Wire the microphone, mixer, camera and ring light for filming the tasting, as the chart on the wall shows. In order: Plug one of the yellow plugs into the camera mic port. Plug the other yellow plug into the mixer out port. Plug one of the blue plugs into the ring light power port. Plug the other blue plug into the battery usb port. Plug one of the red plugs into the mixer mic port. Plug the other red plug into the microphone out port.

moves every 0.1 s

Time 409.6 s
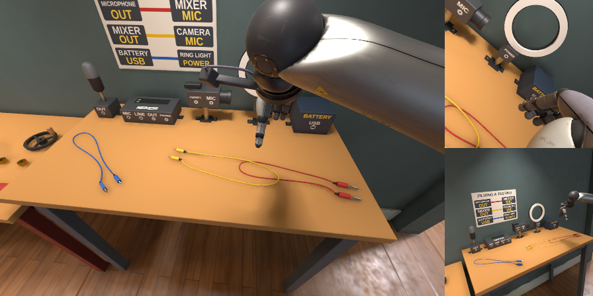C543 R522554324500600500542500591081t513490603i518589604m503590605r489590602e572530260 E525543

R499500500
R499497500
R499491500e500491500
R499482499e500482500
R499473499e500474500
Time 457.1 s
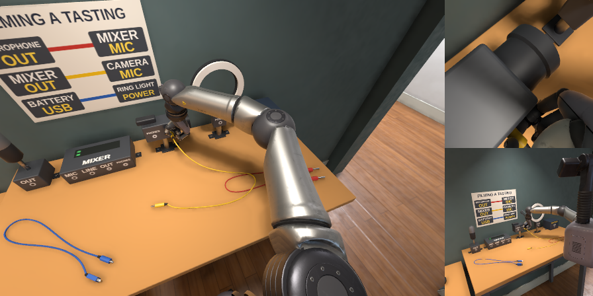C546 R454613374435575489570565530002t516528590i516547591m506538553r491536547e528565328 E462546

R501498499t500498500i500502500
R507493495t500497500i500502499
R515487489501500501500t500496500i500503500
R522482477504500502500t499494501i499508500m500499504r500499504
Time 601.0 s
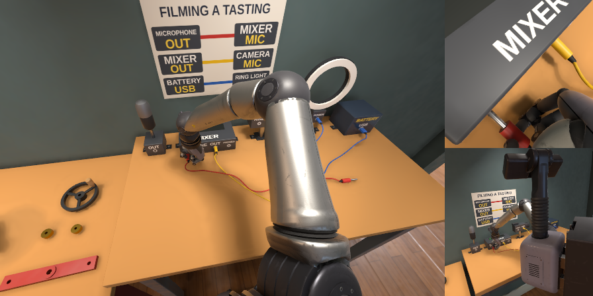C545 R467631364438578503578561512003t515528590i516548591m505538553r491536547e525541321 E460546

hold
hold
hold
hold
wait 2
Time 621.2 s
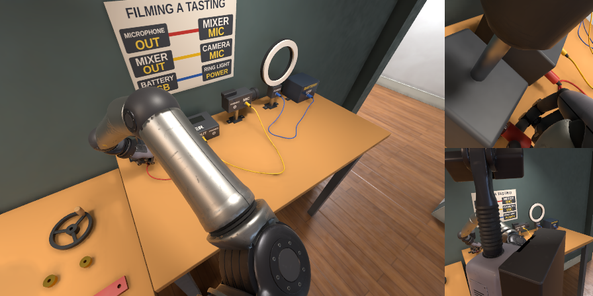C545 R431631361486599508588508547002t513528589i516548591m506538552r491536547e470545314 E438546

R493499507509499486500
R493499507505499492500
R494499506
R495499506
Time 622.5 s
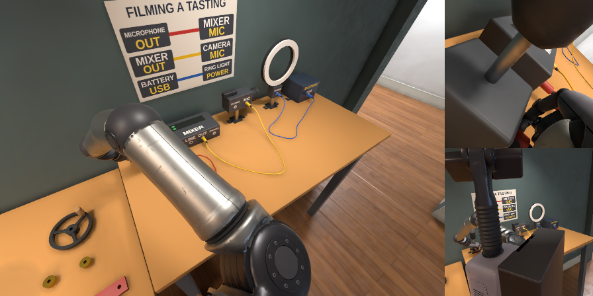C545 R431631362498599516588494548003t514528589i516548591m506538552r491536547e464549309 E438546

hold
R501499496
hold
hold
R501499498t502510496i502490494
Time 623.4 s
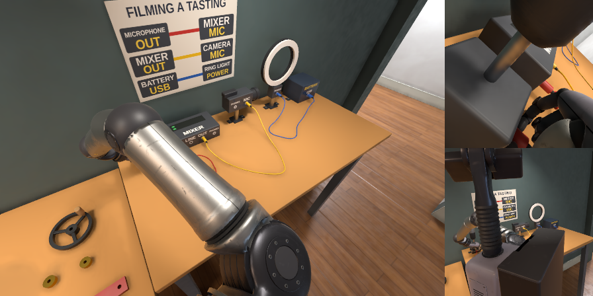C545 R431631362498599516588494548006t515525590i516551592m506538552r491536547e464549309 E438546

R507483488500500501500t499493500i499508500m500499502r500499502
R512479483499498506500t499495500i498508500m500499505r500499504
R517481480498496511500t499497500r500499504
R520485480496494516500i499502500m500500505r500499505
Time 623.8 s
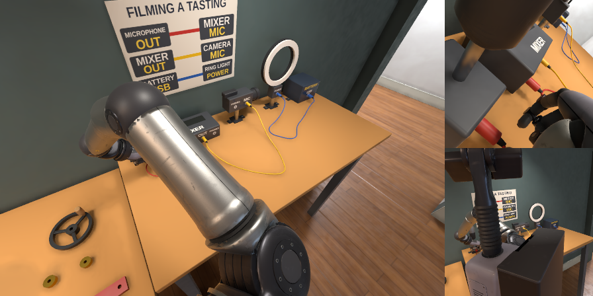C545 R434625357491598514586501550016t514519590i514559591m505537557r491535551e469540308 E438546

R521488480496493517500m500500505r500499504
R521490480495492518500m500500505r500499504
R520491481495492518500
R517493483496493516500
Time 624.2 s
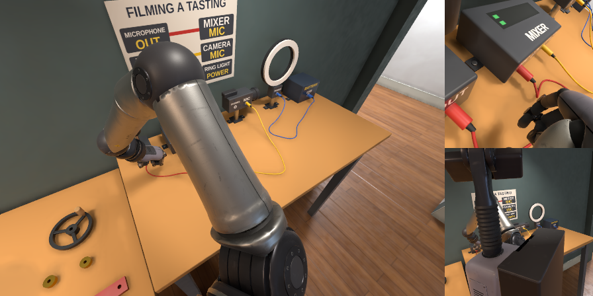C545 R440622351470595508579521557016t514519590i514559591m505537562r491534555e483527309 E438546

R514494486497495513500
R509496489497497509500
R506497491498498506500
R504498494
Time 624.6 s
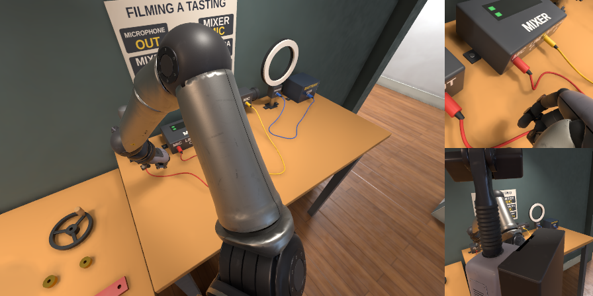C545 R443621348459591504574531559016t514519590i514559591m505537562r491534555e492522309 E438546

R502498497499499502500
hold
hold
hold
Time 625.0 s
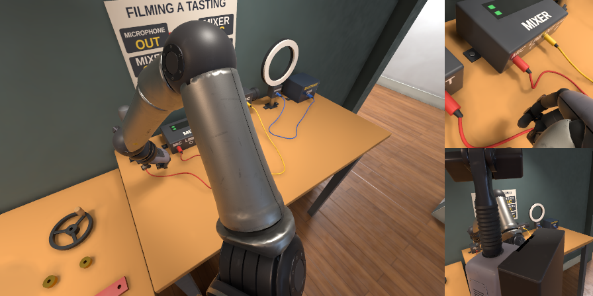C545 R444621347458591503574532560016t514519590i514559591m505537562r491534555e493522309 E438546

hold
hold
R507482488t499492501i499509500e511487487
R513466477t499490501i499512501e524477478
R516458471t499490502i499510501e532474475
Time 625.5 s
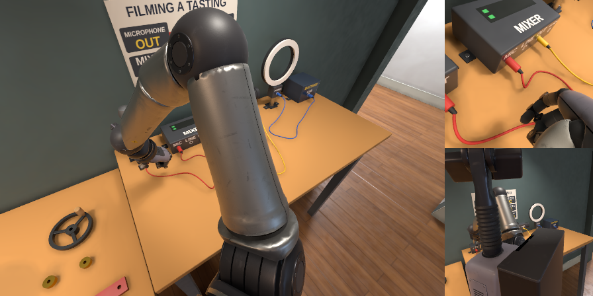C545 R446614343458591503574532560028t513512591i513568592m505537562r491534555e496518306 E438546

R516462473
R512471480
R508480487t500499500
R504488492
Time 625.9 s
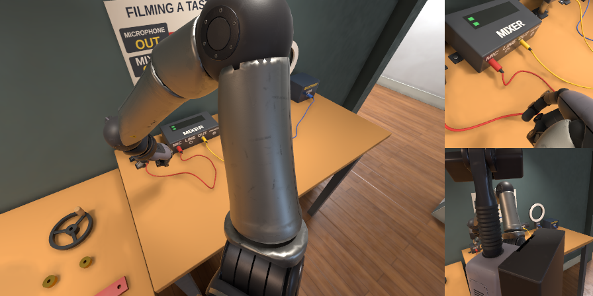C545 R450605337458591503574532560033t513508592i513571592m505537562r491534555e505513300 E438546

hold
hold
hold
hold
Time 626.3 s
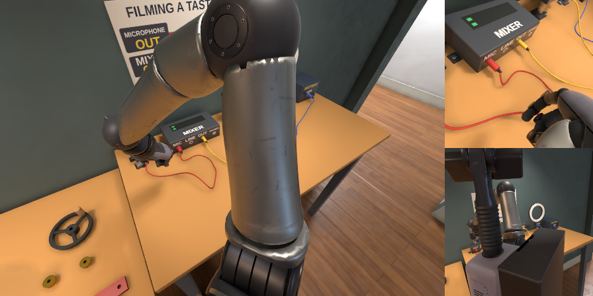C545 R450604337458591503574532560033t513508592i513571592m505537562r491534555e507512299 E438546

hold
hold
hold
hold
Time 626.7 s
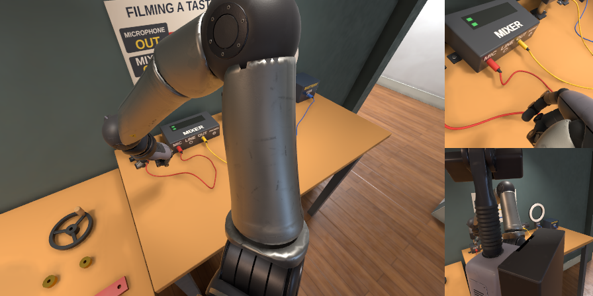C545 R450604337458591503574532560033t513508592i513571592m505537562r491534555e507512299 E438546

done
